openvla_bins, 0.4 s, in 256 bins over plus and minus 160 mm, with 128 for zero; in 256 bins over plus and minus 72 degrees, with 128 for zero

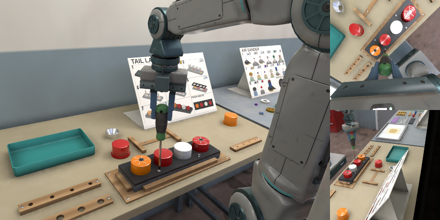R -8 12 659, -6 92 40, 99 10 -8, 31. Base. Camera 1351, 6 -92 -40

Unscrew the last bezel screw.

127 127 130 124 207 163 1 128 128 128
